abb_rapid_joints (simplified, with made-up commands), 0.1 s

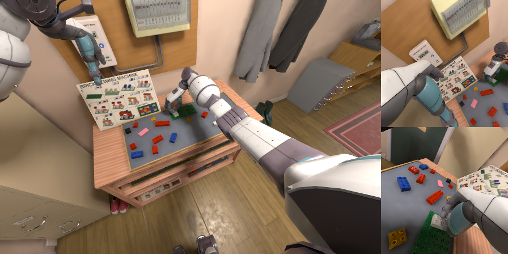R joints 67 14 -26 43 69 -88 -86, 833 -147 828, -2 6 -100, -4 100 6, 5, tips 19 50 150, 32 72 152, 9 78 154. L joints 87 39 -49 115 52 -105 55, 688 129 1249, 0 0 -100, -100 0 0, 119, tips 22 14 152, 30 -130 154, 6 -130 154. Torso joints 528. Camera 149 -25 1497, 59 -21 -78, -33 -94 0
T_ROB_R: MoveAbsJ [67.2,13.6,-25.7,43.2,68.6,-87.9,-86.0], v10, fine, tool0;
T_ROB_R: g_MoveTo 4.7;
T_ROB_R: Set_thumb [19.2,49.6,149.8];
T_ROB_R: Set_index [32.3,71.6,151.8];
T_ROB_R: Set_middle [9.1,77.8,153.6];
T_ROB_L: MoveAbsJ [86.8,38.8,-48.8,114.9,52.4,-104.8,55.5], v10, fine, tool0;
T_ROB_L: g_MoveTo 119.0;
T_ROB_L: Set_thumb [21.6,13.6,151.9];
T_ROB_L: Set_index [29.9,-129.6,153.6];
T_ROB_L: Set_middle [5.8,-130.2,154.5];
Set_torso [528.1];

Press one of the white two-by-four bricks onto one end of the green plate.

T_ROB_R: MoveAbsJ [67.5,13.4,-25.9,42.2,68.5,-87.7,-86.7], v40, fine, tool0;
T_ROB_R: g_MoveTo 0.0;
T_ROB_R: Set_thumb [25.1,71.6,140.0];
T_ROB_R: Set_index [31.2,64.0,148.9];
T_ROB_R: Set_middle [8.1,65.1,147.2];
T_ROB_L: MoveAbsJ [86.9,38.7,-48.8,114.8,52.4,-104.8,55.4], v10, fine, tool0;
